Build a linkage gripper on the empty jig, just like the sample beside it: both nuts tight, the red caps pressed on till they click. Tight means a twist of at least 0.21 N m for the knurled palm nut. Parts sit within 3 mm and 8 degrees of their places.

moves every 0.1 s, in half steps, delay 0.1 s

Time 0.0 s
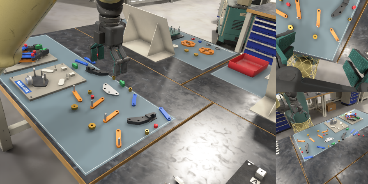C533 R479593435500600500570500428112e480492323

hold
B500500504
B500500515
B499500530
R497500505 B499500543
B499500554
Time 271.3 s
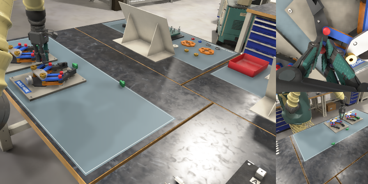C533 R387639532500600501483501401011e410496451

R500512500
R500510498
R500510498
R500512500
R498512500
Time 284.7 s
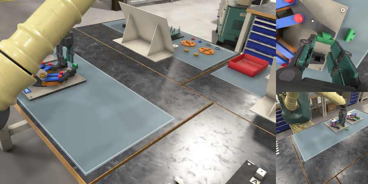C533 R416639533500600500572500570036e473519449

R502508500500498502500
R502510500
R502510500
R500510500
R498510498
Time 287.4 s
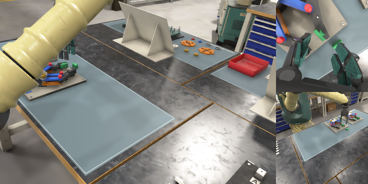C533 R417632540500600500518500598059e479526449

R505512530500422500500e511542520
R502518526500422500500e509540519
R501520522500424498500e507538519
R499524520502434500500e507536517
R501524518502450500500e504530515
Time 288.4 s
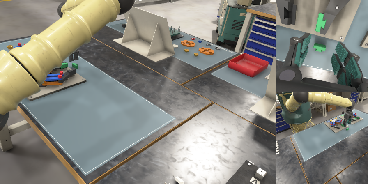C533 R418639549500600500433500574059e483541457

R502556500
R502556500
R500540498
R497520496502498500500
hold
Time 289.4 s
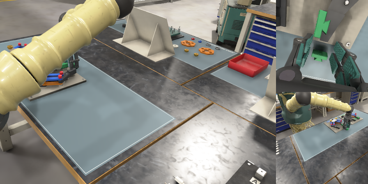C533 R418651549500600501432500573037e482545460

R500500500500500500463
hold
hold
hold
hold
R498474498e505494493
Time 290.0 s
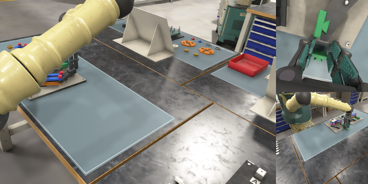C533 R418651549500600501432500573036e482545460

R498446498500502500500e506482485
R500430498500512500500e501470482
R499432496500524500500e497464482
R499444492500544500500e493460483
R502460486500564500500e493460481
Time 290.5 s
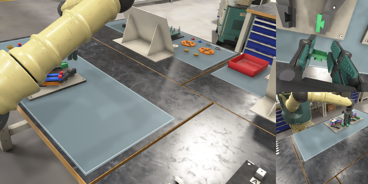C533 R418635548500600501447499585036e482537455

R502470477500572500500e495462479
R502474471500574500500e494460477
R499482466500574500500e494460477
R500490464500572500500e494462477
R500498462498572500500e492462477
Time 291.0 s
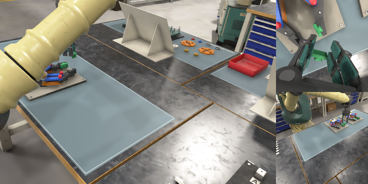C533 R418630541500600501508499600036e482528449

R502502459498574500500e490464477
R502508461500574500500e489464480
R501516465500566500500e486470486
R500524478500544500500e487484496
R500528490500524500500e493500505
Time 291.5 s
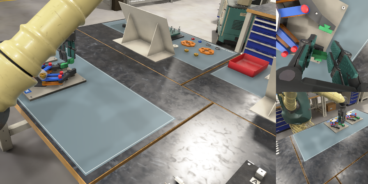C533 R419633530500600501569499573036e478518443

R499522496
R500510498
R500502500
hold
hold
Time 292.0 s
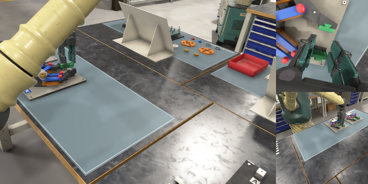C533 R419637530500600501572499570036e478519444

R498502500
R498506498
R498510498498498500500
R500510500
R500510500
R500510500
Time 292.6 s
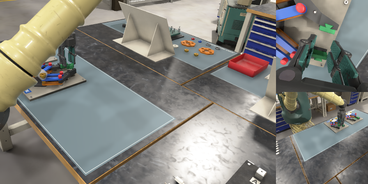C533 R419639530500600500571500570036e478520446

R498512500
R498514500
R500512500
R500508500
R500508498
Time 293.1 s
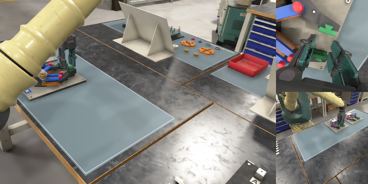C533 R419642530500600500571500570036e477521447

R500510500
R498508500
R498504500500500500510
R500500500500500500509
R500500500
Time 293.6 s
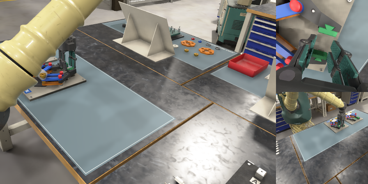C533 R419644530500600500571500570046e477522448

hold
hold
hold
R498476498
R500448498e508484476
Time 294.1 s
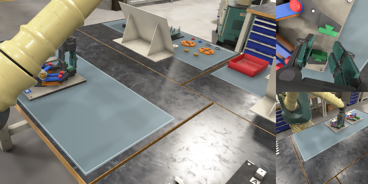C533 R419642530500600500571500570045e477521447

R499422494e513474466
R498410488500500500540e510466458
R495410483500500500540e507464456
R494418475500500500540e509468456
R494422464500500500540e511466452
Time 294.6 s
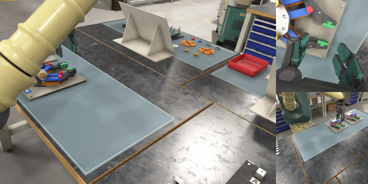C533 R418619526499600501571500570086e480512435

R495426458498500500526e510468450
R496438462e507476456
R496456472e505484469
R498478486e504492485
Re500496498
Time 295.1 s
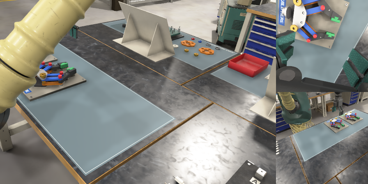C533 R417605518499600500571500570112e482506425

R498500500
hold
hold
hold
hold
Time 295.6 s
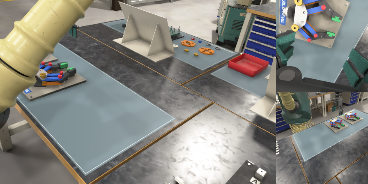C533 R417605518499600500571501570112e482506425

hold
hold
hold
hold
hold
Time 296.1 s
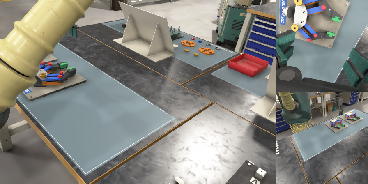C533 R417605518499600500571501570112e482506425

done
